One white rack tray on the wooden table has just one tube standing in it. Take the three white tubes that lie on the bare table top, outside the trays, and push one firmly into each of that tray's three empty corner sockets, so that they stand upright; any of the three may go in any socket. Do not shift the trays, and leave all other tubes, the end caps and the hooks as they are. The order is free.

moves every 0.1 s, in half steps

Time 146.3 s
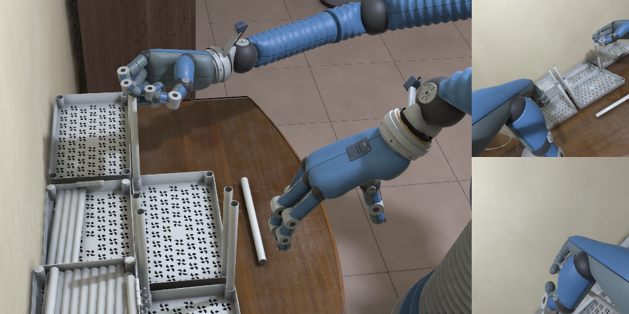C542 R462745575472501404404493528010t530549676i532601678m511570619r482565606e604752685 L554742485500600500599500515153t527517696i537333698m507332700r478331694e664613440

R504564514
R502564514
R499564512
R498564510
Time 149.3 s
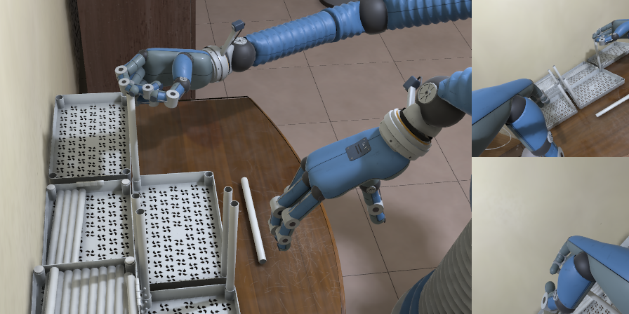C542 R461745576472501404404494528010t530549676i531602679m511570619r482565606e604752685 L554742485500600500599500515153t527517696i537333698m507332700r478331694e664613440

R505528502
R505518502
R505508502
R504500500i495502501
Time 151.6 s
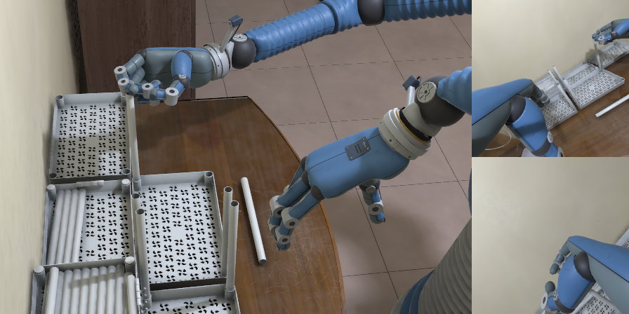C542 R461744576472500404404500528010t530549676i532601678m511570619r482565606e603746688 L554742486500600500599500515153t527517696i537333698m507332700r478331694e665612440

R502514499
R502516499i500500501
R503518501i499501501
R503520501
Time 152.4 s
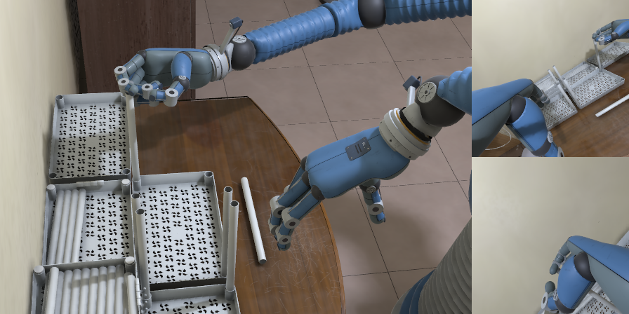C542 R460745576472500404404498528010t530549676i533601679m511570619r482565606e603748687 L554742485500600500599500515153t527517696i537333698m507332700r478331694e665612440

R504538500
R504542500
R504546500i497502501
R503550501
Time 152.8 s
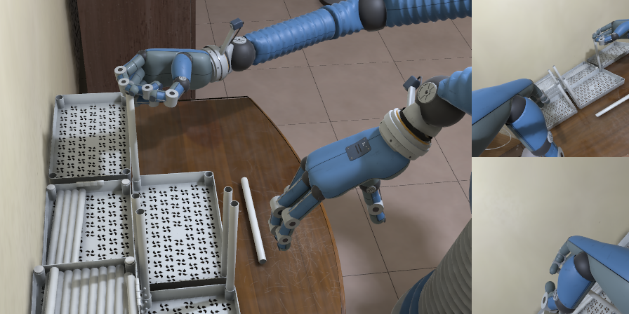C542 R460745576472500404404496528010t530549676i533601678m511570619r482565606e604750686 L554742485500600500599500515153t527517696i537333698m507332700r478331694e664612440

R503554501i496502501
R503558501
R503560503i496503501
R503562503
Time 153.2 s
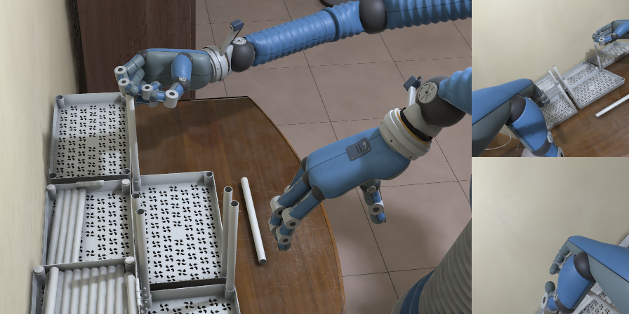C542 R460745576472500404404495528010t530549676i533601678m511570619r482565606e604751685 L554742485500600500599500515153t527517696i537333698m507332700r478331694e664612440

hold
R503562501i495503501
Ri495503502
hold
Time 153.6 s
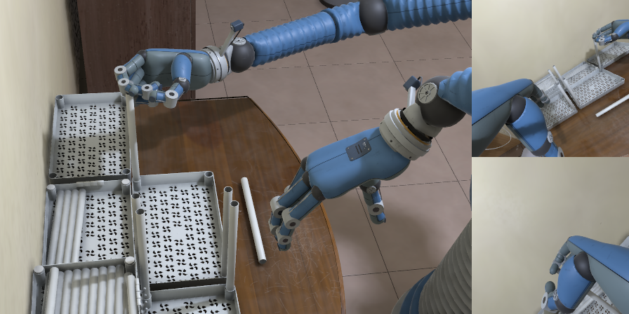C542 R460745576472501404404494528010t530549676i532601678m511570619r482565606e604752684 L554742485500600500599500515153t527517696i537333698m507332700r478331694e664613440

Ri495504502
hold
hold
Ri494504501
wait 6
Ri495503502
hold
hold
hold
hold
Ri495504501
hold
hold
R510564507
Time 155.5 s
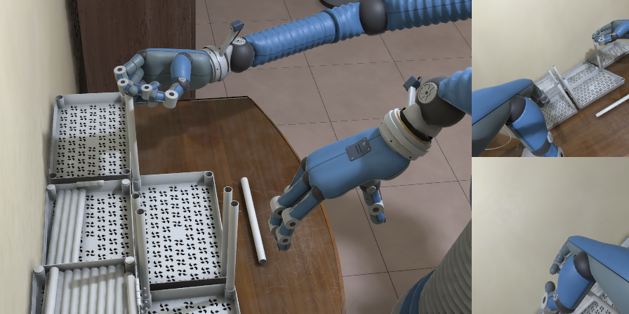C542 R460745576472501404404494528010t530549676i532601678m511570619r482565606e604752684 L554742485500600500599500515153t527517696i537333698m507332700r478331694e664613440

R514564511
R516564517
R519564518
R516564515
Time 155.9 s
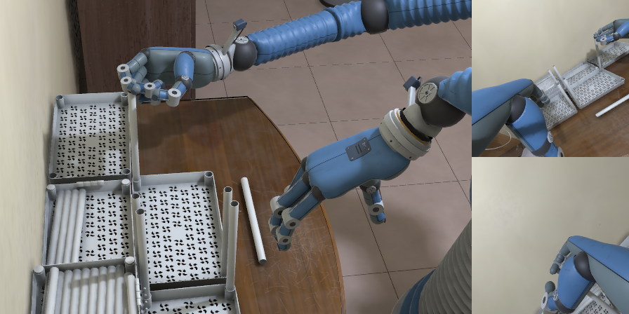C542 R462745578472501404404493528010t530549676i532601678m511570619r482565606e605752686 L554742485500600500599500515153t527517696i537333698m507332700r478331694e664613440

R516564510
R514564502
R515562493
R510562484i494504502
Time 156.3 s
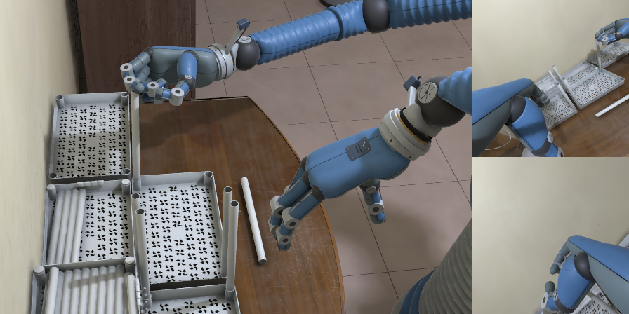C542 R463745578472501404404493528010t530549676i532601678m511570619r482565606e606752688 L554742485500600500599500515153t527517696i537333698m507332700r478331694e664613440

R507562477
R501562473
R495562474
R489564481
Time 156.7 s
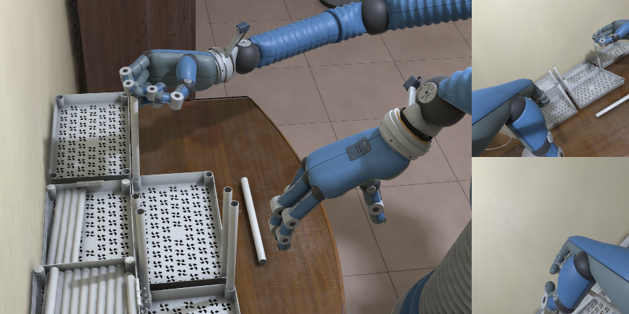C542 R463745574472501404404493528010t530549676i531602679m511570619r482565606e605753686 L554742485500600500599500515153t527517696i537333698m507332700r478331694e664613440

R483564488
R479564498
R479564507
R481564517
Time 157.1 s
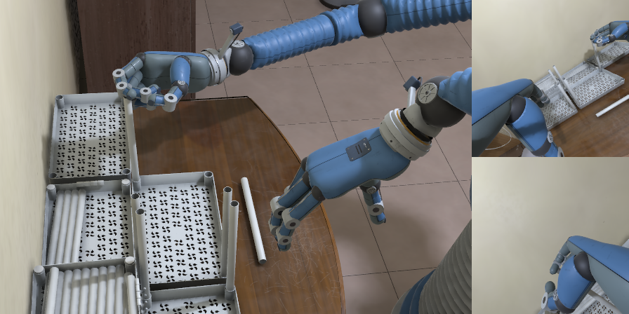C542 R459745573473501404404493527010t530549676i531602679m511570619r482565606e603752682 L554742485500600500599500515153t527517696i537333698m507332700r478331694e664613440

R488564523i495503501
R497564528
R504564529
R512564527
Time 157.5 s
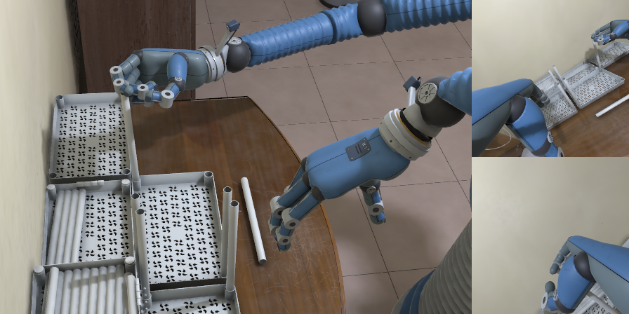C542 R458745576473500404404494527010t530549676i531602679m511570619r482565606e602752682 L554742485500600500599500515153t527517696i537333698m507332700r478331694e664613440

R519564522i495502500
R525564515
R527564510
R521564502
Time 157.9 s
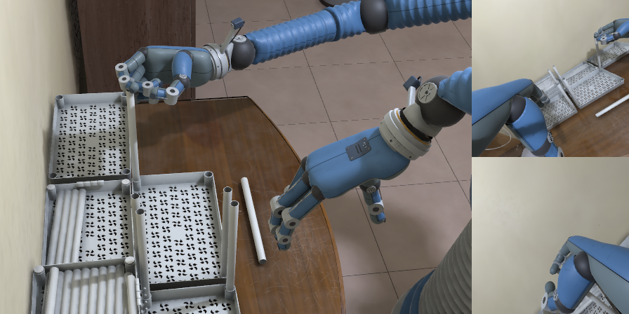C542 R461745579472500404404494528010t530549676i532601678m511570619r482565606e605752686 L554742485500600500599500515153t527517696i537333698m507332700r478331694e664613440

R515564493
R506564489
R500562487
R499562487
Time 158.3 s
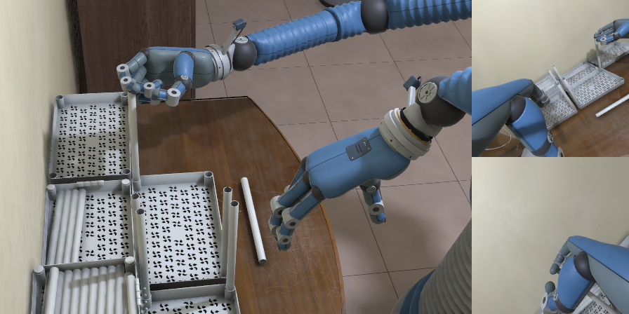C542 R461745578472501404404494528010t530549676i532601678m511570619r482565606e605752686 L554741485500600500599500515153t527517696i537333698m507332700r478331694e664613440

R498564490i495504502
hold
Ri494504502
hold
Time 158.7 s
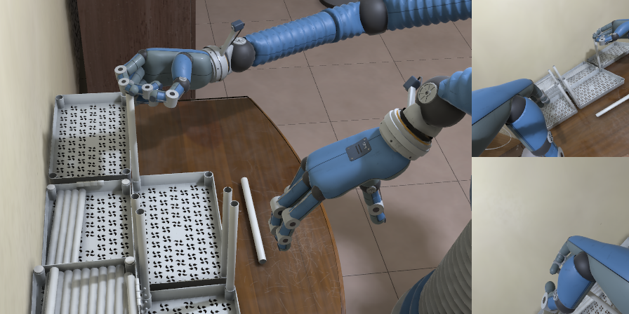C542 R460745576472501404404494528010t530549676i532601678m511570619r482565606e604752685 L554742485500600500599500515153t527517696i537333698m507332700r478331694e664613440

hold
Ri494504502
hold
R505564502
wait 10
Ri495503501
hold
hold
R504568500
R504574500
R504580500
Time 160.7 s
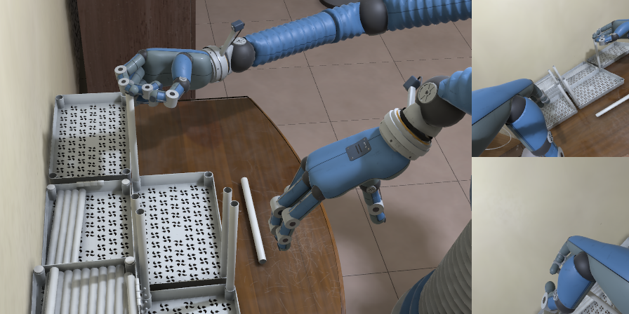C542 R460745576472501404404493528010t530549676i532601678m511570619r482565606e604752684 L554741485500600500599500515153t527517696i537333698m507332700r478331694e664613440

R505586502
R503590503
R503596503
R503600503i494503502
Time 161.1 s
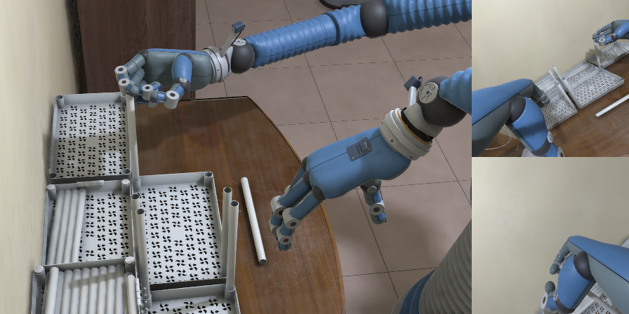C542 R461745576472500404404492528010t530549676i532601678m511570619r482565606e604754683 L554741485500600500599500515153t527517696i537333698m507332700r478331694e663613440

R498500501500500500500i494504502
hold
hold
hold
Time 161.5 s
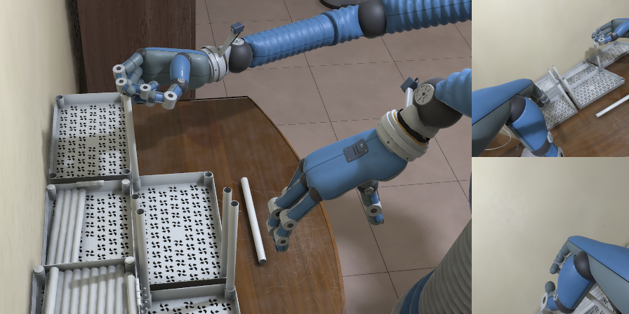C542 R459745576472502404404489527011t530549676i531604680m511570619r482565606e604753683 L553742485500600500599500515153t527517696i537333698m507332700r478331694e664613440

Ri495501500
hold
Ri496498499
hold
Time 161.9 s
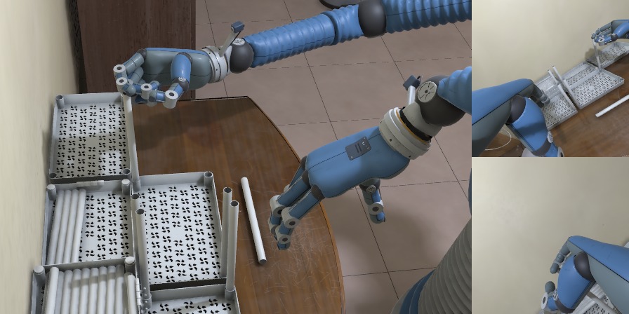C542 R460745576472501404404491527012t530549676i531605680m511570619r482565606e604753684 L554741486500600500599500515153t527517696i537333698m507332700r478331694e665612440

Ri496497498
hold
R503504501498500496500i497497498
R503502501497500493500
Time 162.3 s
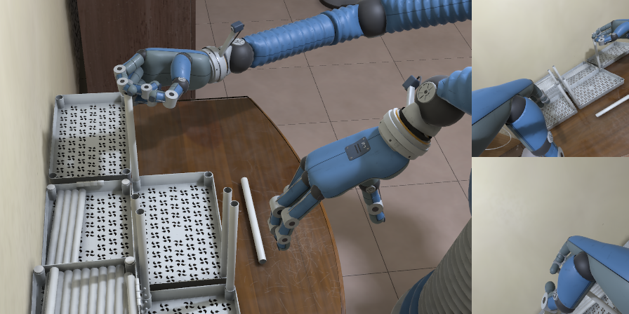C542 R460745576473500404404491527011t530549676i531603679m511570619r482565606e604753684 L554742486500600500599500515153t527517696i537333698m507332700r478331694e665612440

R503500501494500487500
R501500502490502483500
R502502504491502480500
R502508504
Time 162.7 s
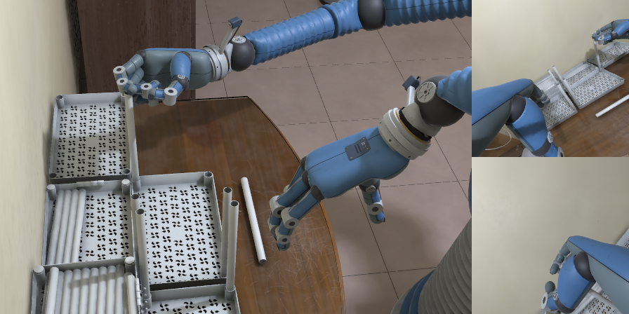C542 R460744576472498404404501528010t530549676i531601678m511570619r482565606e603749687 L554742486500600500599500515153t527517696i537333698m507332700r478331694e665612440

R503512503i496499499
R504516500
R506518499
R508518498
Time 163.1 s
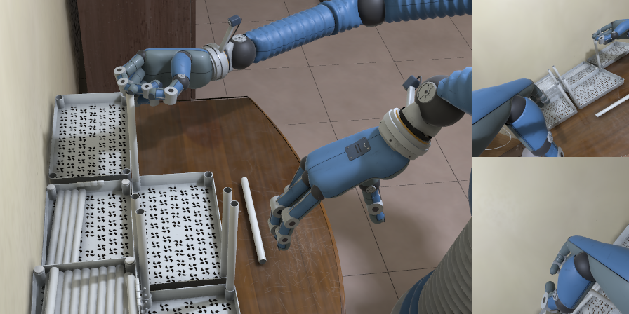C542 R460744576472498404404502528010t530549676i532600678m511570619r482565606e603747688 L554742486500600500599500515153t527517696i537333698m507332700r478331694e665612440

R511518499498500496500
R513518499
Ri496501500
R508520498
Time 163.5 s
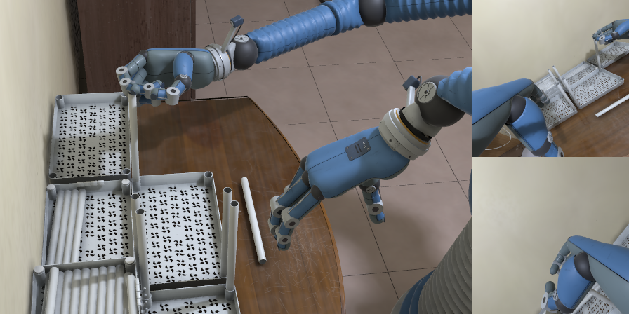C542 R461744576471498404404501529009t530549676i532600678m511570619r482565606e604747689 L554742486500600500599500515153t527517696i537333698m507332700r478331694e665612440

R506524499
R504526500i496501501
R504530500i495502501
R504534500
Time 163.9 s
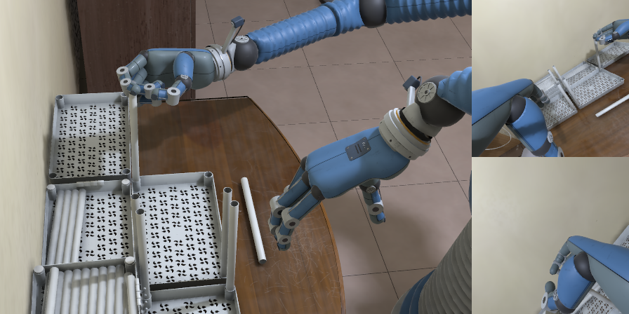C542 R461744577472498404404500528010t530549676i532600678m511570619r482565606e604748688 L554742485500600500599500515153t527517696i537333698m507332700r478331694e664612440

R505538498
R505542498
R504546498
R504552500i495503500
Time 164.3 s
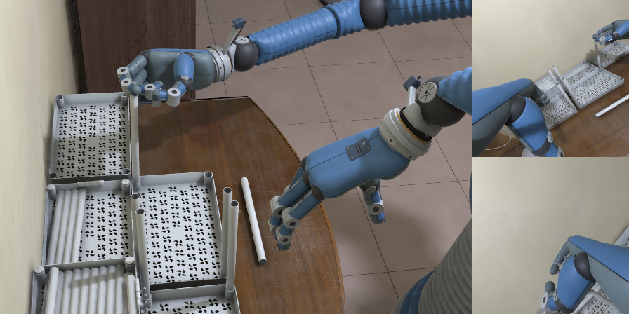C542 R462745576472498404404499528009t530549676i532600678m511570619r482565606e604750687 L554742485500600500599500515153t527517696i537333698m507332700r478331694e664612440

R504556500i495503501
R505560502
R503566503i495504501
R503570503
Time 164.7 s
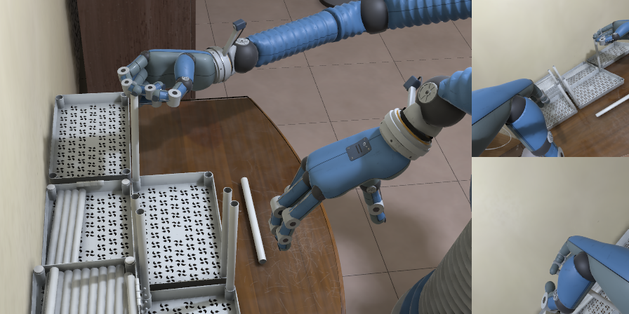C542 R462745576472498404404497528009t530549676i532600678m511570619r482565606e605752686 L554741485500600500599500515153t527517696i537333698m507332700r478331694e664612440

R503574503
Ri495505502
Ri494505502
hold
Ri494506502
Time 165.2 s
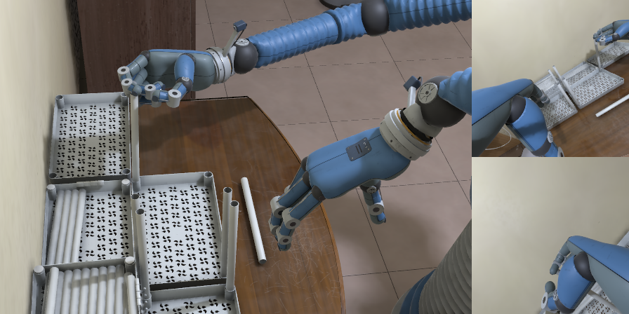C542 R462745576472498404404496528009t530549676i532600678m511570619r482565606e605753685 L554742485500600500599500515153t527517696i537333698m507332700r478331694e664613440

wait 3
Ri494506502
hold
hold
Ri494506503
hold
hold
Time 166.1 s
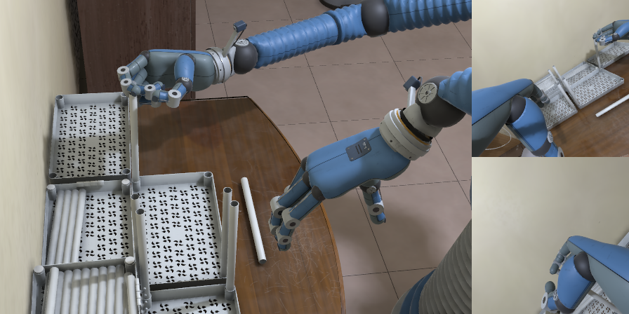C542 R462745576472498404404495528010t530549676i532602679m511570619r482565606e605754685 L554742485500600500599500515153t527517696i537333698m507332700r478331694e664613440

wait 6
Ri494505501
hold
hold
hold
hold
hold
Ri493504501
hold
hold
R503572503
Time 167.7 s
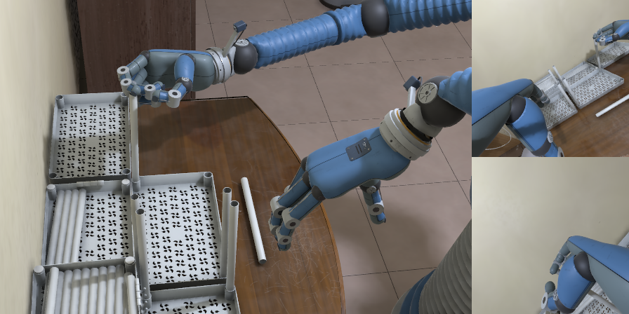C542 R462745576472498404404495528010t530549676i531602678m511570619r482565606e605754685 L554742485500600500599500515153t527517696i537333698m507332700r478331694e664613440

R501572502
R498572501
R498572501i494504502
R498572501
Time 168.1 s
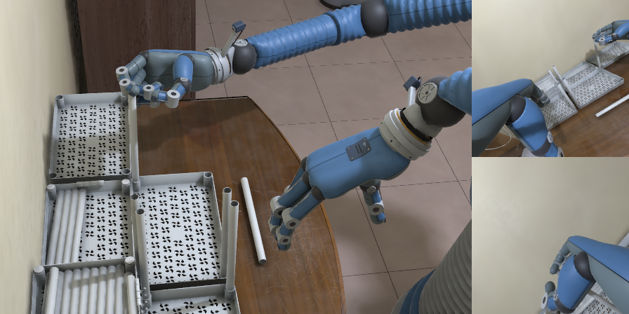C542 R461745576472498404404495528010t530549676i532602678m511570619r482565606e605754684 L554742485500600500599500515153t527517696i537333698m507332700r478331694e664613440

R499574503
hold
R502574504
hold
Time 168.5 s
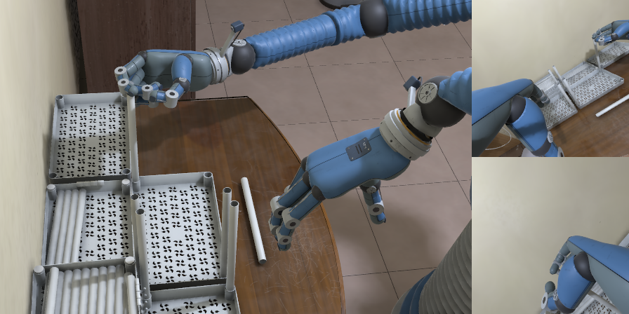C542 R460745576472498404404495528010t530549676i531602679m511570619r482565606e604753684 L554742485500600500599500515153t527517696i537333698m507332700r478331694e664613440

hold
hold
hold
hold
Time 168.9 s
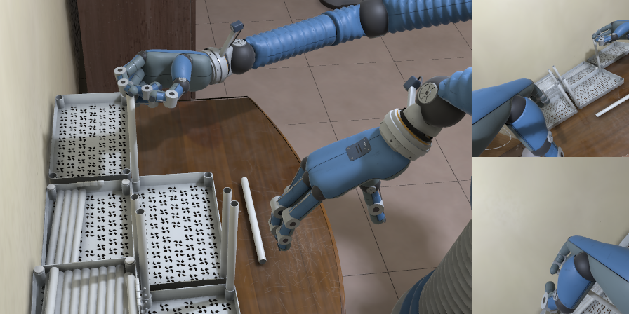C542 R460745576472498404404495528010t530549676i531602679m511570619r482565606e604753683 L554742485500600500599500515153t527517696i537333698m507332700r478331694e664613440

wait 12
Ri494503501
hold
hold
hold
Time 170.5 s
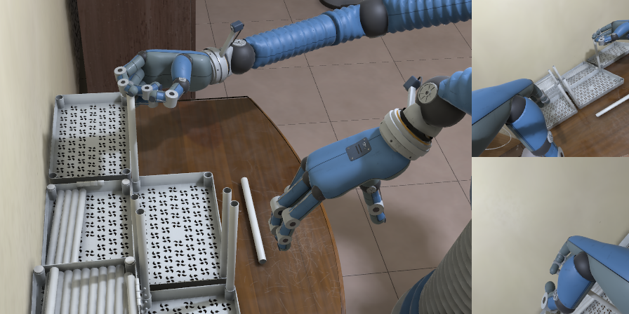C542 R460745576472498404404495528010t530549676i531601679m511570619r482565606e604753683 L554741485500600500599500515153t527517696i537333698m507332700r478331694e664613440

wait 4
R506566504
R506558504
R504548505
R504538505
